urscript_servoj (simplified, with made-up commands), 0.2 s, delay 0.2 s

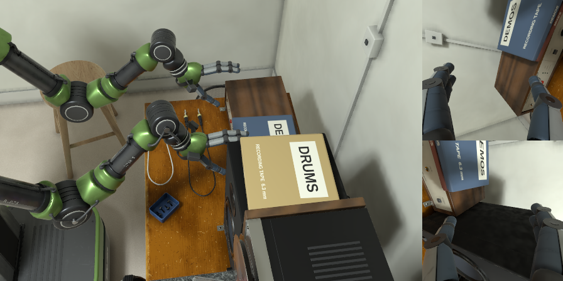R joints -21 27 102 -16 -106 14, 721 -68 267, 92 -7 -39, 39 8 92, 126, tips 0 -75 145, 12 73 147, -12 73 147. L joints 1 25 105 10 -104 1, 738 194 266, 91 -13 -39, -40 -10 -91, 126, tips 0 75 145, 12 -74 146, -12 -74 146. Torso joints 405. Camera 574 -789 1291, 7 60 -79, 99 -12 0
right: servoj([-0.3626, 0.4764, 1.7860, -0.2756, -1.8427, 0.2431])
right: rq_move(0)
right: set_thumb([0.000, -0.075, 0.145])
right: set_index([0.012, 0.073, 0.147])
right: set_middle([-0.012, 0.073, 0.147])
left: servoj([0.0176, 0.4440, 1.8349, 0.1752, -1.8096, 0.0147])
left: rq_move(0)
left: set_thumb([0.000, 0.075, 0.145])
left: set_index([0.012, -0.074, 0.146])
left: set_middle([-0.012, -0.074, 0.146])
set_torso([0.405])

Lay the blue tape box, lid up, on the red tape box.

right: servoj([-0.3706, 0.4641, 1.8120, -0.2853, -1.8511, 0.2437])
right: set_thumb([0.000, -0.076, 0.145])
right: set_index([0.012, 0.074, 0.146])
right: set_middle([-0.012, 0.074, 0.146])
left: servoj([0.0201, 0.4309, 1.8636, 0.1789, -1.8205, 0.0173])
